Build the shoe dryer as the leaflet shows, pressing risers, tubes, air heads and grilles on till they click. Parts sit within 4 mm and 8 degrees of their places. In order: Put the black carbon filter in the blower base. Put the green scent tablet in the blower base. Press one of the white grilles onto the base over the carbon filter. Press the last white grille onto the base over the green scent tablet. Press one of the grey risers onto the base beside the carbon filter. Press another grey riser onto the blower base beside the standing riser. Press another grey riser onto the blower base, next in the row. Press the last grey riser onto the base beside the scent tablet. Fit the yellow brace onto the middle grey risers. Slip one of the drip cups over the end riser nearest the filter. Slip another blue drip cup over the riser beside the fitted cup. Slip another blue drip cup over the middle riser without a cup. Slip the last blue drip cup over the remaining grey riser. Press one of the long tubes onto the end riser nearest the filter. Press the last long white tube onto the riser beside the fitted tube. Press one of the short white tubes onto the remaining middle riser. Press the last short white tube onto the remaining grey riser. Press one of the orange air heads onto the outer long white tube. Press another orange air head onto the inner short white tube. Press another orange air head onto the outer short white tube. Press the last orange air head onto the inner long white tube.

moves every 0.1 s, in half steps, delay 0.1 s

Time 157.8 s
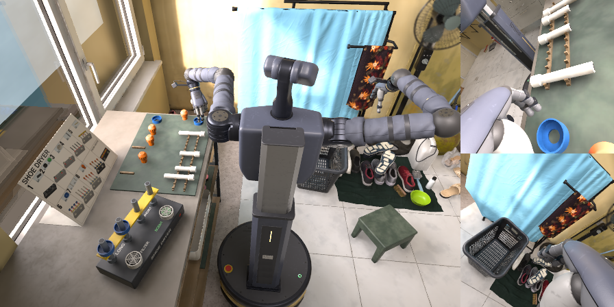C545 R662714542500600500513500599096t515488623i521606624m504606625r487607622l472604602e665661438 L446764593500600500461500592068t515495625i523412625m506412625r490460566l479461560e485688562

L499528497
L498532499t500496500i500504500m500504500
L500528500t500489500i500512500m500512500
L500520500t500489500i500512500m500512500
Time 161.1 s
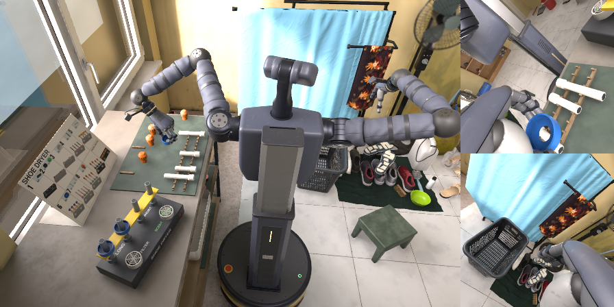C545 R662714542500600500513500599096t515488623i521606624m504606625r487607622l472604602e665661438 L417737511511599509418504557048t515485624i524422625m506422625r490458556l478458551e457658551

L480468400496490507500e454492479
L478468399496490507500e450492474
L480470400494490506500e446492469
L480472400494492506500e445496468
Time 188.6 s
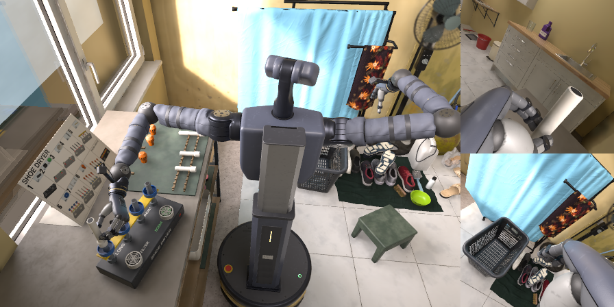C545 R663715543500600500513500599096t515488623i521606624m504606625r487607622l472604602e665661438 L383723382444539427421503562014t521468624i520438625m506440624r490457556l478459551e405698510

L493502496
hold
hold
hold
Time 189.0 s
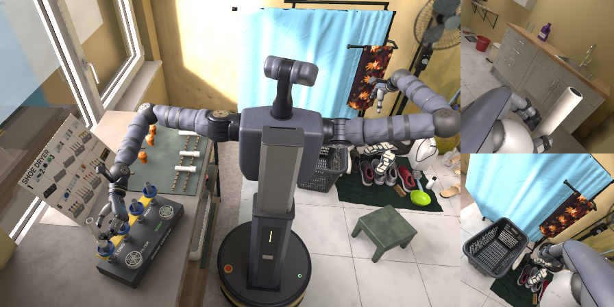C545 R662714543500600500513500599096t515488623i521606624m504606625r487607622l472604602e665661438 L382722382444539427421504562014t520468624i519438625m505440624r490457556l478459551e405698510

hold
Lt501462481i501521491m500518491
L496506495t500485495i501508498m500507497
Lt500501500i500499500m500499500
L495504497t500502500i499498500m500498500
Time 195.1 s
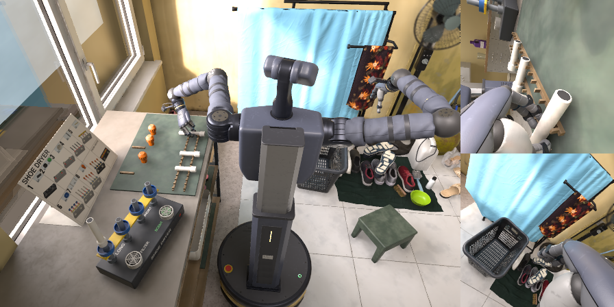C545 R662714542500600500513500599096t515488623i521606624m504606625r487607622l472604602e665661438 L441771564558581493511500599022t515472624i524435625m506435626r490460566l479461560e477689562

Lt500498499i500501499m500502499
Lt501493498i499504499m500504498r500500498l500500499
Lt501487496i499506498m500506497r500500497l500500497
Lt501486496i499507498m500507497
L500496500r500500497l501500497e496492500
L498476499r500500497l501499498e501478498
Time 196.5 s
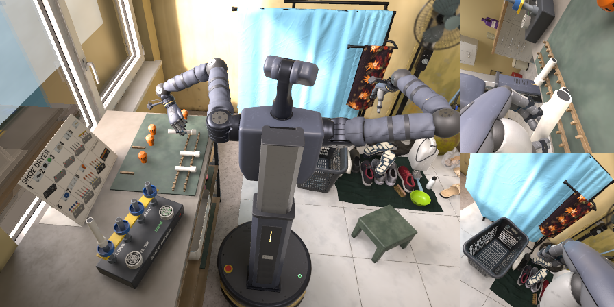C545 R662714542500600500513500599096t515488623i521606624m504606625r487607622l472604602e665661438 L429751541546589498487508599016t515470624i524438625m507438625r491460558l479460553e476674560

L465464409487482520500e489494498
L463464408486484522500r500499499l500499499e487498499
L462466410486484522500e484502499
L464464411486484522500e479506499
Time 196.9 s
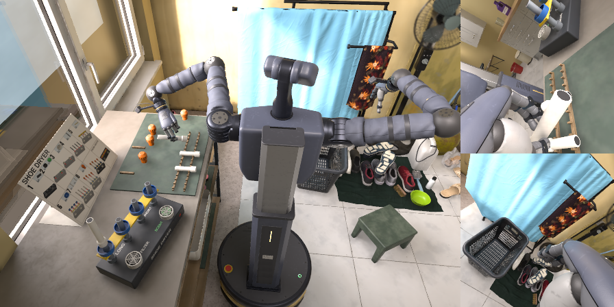C545 R662714542500600500513500599096t515488623i521606624m504606625r487607622l472604602e665661438 L422745524533594496474513596016t515470624i524438625m507438625r490459557l478459552e474673560

L464464411485486524500r500498499e479506499
L466464411485486524500e473506497
L466462411485486524500e469508497
L465462412485486524500e463514496
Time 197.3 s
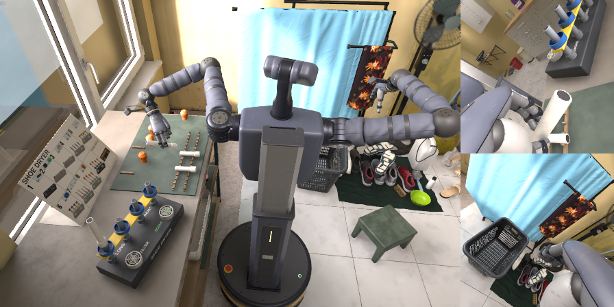C545 R662714542500600500513500599096t515488623i521606624m504606625r487607622l472604602e665661438 L414737504517598490461517590016t515470624i524438625m507438625r490457556l478458551e469673559

L465464412485486524500e461514494
L466464411485486524500e456510491
L467464409484486525500e453512489
L469466410484488525500e453518489
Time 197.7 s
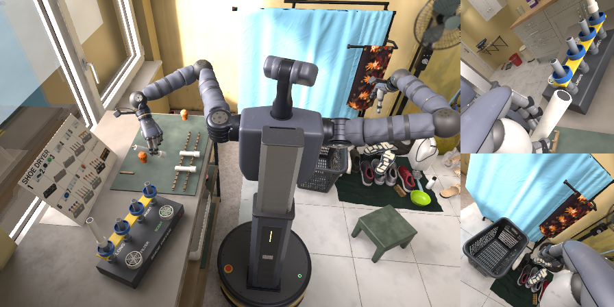C545 R662714542500600500513500599096t515488623i521606624m504606625r487607622l472604602e665661438 L405729484502598481448517584016t515470624i524438625m507438625r490457556l478458551e460675558

L469466410485488524500e446518485
L472466409485488524500e443510478
L474468406484488525500e444512477
L477468405484488525500e443512474
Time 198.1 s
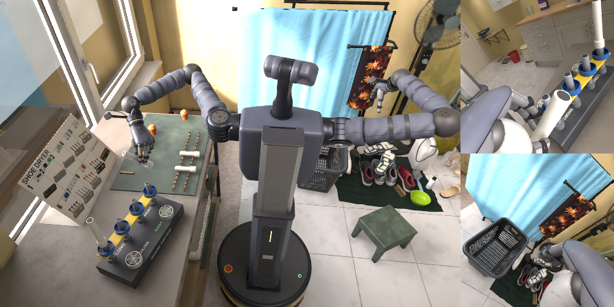C545 R662714542500600500513500599096t515488623i521606624m504606625r487607622l472604602e665661438 L398721464486594469437516576016t515470624i524438625m507438625r490457556l478458551e448678554

L478468406484490525500e442510468
L481472406484492525500e445512468
L487474404484492525500e443512462
L490474402482492524500e444506458
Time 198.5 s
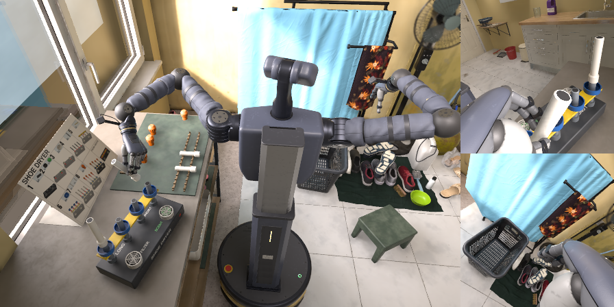C545 R662714542500600500513500599096t515488623i521606624m504606625r487607622l472604602e665661438 L393714443472586458429511569016t515470624i524438625m507438625r490457556l478458551e435680547

L495476402481492526500e448502455
L499482400481494526500e449506454
L502488402481494526500e451502450
L502500409482494524500
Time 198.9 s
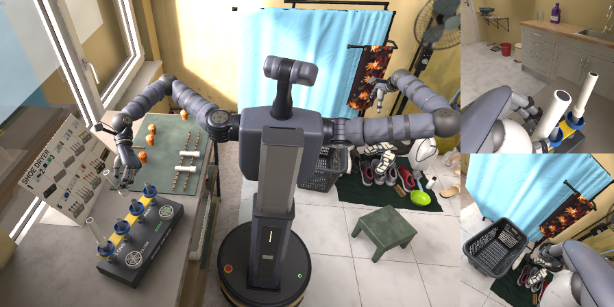C545 R662714542500600500513500599096t515488623i521606624m504606625r487607622l472604602e665661438 L391709421460573445424506564016t515470624i524438625m507438625r490457556l478458551e423681538

L502512421486496522500
L502524447490498515500
L501530472495498508500
L499520490
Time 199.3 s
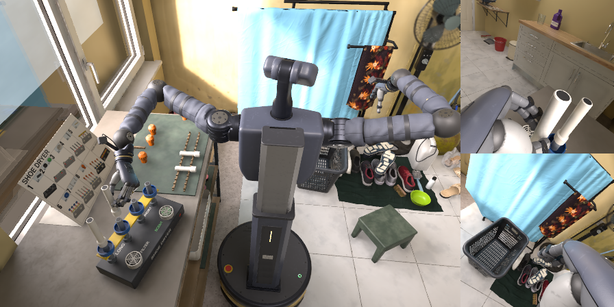C545 R662714542500600500513500599096t515488623i521606624m504606625r487607622l472604602e665661438 L391710404452560437421501561016t515470624i524438625m507438625r490457556l478458551e415682528

Lt502487497
hold
hold
L502504501
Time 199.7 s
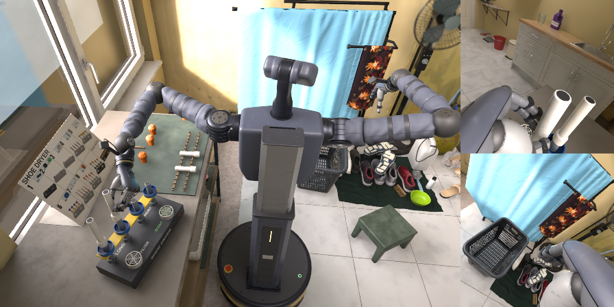C545 R662714542500600500513500599096t515488623i521606624m504606625r487607622l472604602e665661438 L391713402451559436421500561016t515469624i524438625m507438625r490457556l478458551e414683527

L502506504
L502508504
L501510503
L500512500
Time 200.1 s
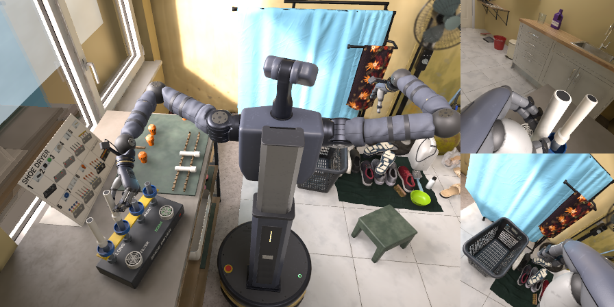C545 R662714542500600500513500599096t515488623i521606624m504606625r487607622l472604602e665661438 L392714403451559436421500561016t516469624i524438625m507438625r490457556l478458551e414683527

L500512500
L500512500
L500510500
L500510500
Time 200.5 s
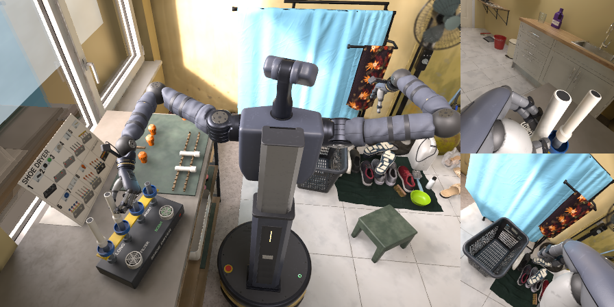C545 R662714542500600500513500599096t515488623i521606624m504606625r487607622l472604602e665661438 L392717403451559436421500561016t516469624i524438625m507438625r490457556l478458551e414684527

L500510500
L500506500
hold
hold
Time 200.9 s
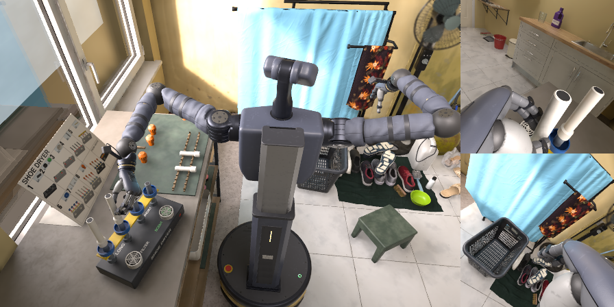C545 R662714542500600500513500599096t515488623i521606624m504606625r487607622l472604602e665661438 L391718403451559436421500561016t516469624i524438625m507438625r490457556l478458551e414684527

L500502500t503477491i498512496m499511495r500500501l500500501
L500508500t505462481i497519492m499518491
L501510498t506456474i496523489m498522488
L500512500t506457475i495524489l501500500
L500512500t506456475m496524488r499500499
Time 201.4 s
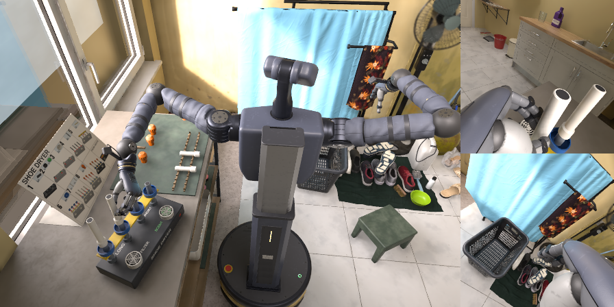C545 R662714542500600500513500599096t515488623i521606624m504606625r487607622l472604602e665661438 L391720403451559436421500561014t516468624i527439625m508439625r490457557l478458552e414685527

L501512498l500500499
L502512497t506456474i490522490
L502514497
L499518497501500498500
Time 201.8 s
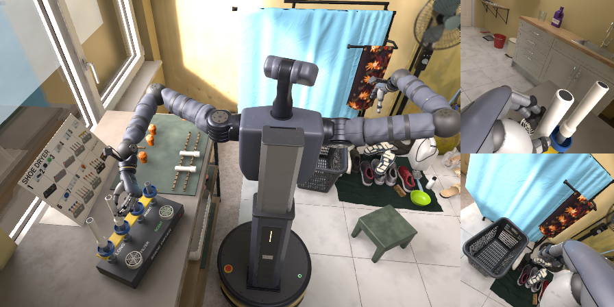C545 R662714543500600500513500599096t515488623i521606624m504606625r487607622l472604602e665661438 L392721403451559436421500561013t517468624i530440625m508439625r489457556l478458551e414685527

L498522499
L498526499i488524489
L498530499t503456475i488521491
L497534498
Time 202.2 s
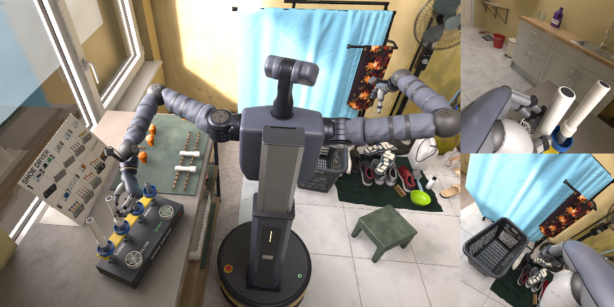C545 R662714543500600500513500599096t515488623i521606624m504606625r487607622l472604602e665661438 L392722403450558435421500561013t520467623i530439625m508439625r489457556l478458551e414686527

L495538497i494525488m497524487
L495542497
L497546498
L496546495e494496494
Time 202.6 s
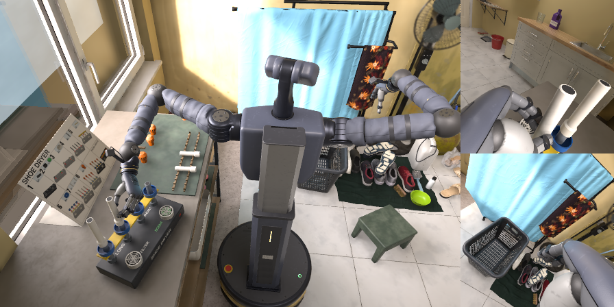C545 R663715543500600500513500599096t515488623i521606624m504606625r487607622l472604602e665661438 L392723403450557435421501562014t523467623i524438625m507439625r489457556l478458551e414687527

L493502496501500498500e499498497
hold
hold
hold
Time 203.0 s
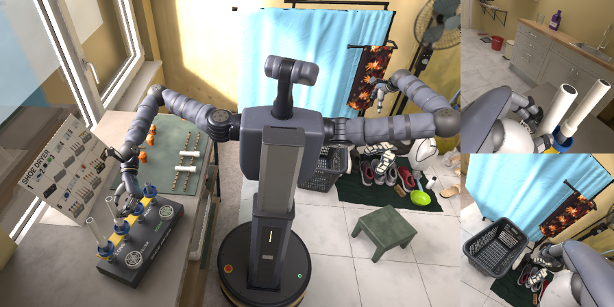C545 R662714542500600500513500599096t515488623i521606624m504606625r487607622l472604602e665661438 L392723403450557434421502561014t523467623i525438625m506439626r489457556l478458551e414687528

hold
hold
R497498498 L496506495t499476490i497513495m500512494
L496504495t500499500i500500501m500501500
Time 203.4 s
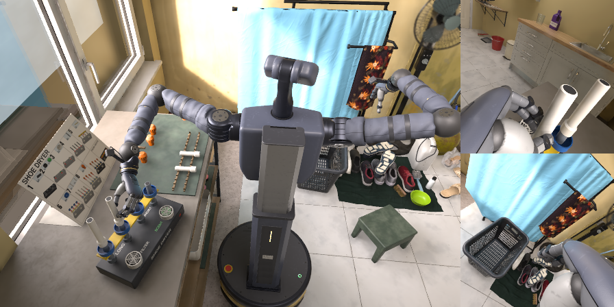C545 R662714543500600500513500599096t515488623i521606624m504606625r487607622l472604602e665661438 L392723403450557434421502561014t522467623i524438625m506439626r489457556l478458551e414687527

Lt500501500i500499500m500499500
Lt500502500i501498500m500497500
Lt500503499i500497499m500496500
L498500499t498507500i500492500m500491500r500501502l500500501
